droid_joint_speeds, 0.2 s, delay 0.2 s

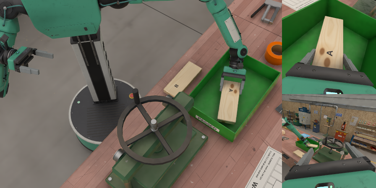R joints 37 24 -12 137 -103 68 -22, 459 -55 512, 34 94 -7, 88 -29 36, 110. L joints 4 88 -65 64 -156 -42 53, 380 769 10, 68 -25 -69, -33 -94 1, 90. Torso joints 860. Camera 1297 342 1530, -53 -2 -84, 9 99 -8

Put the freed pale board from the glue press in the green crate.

[0.01, -0.01, -0.01, 0.00, -0.01, 0.00, 0.00, 0.00, 0.03, -0.10, 0.00, -0.12, -0.06, -0.03, 0.02, 0.27, 0.000]
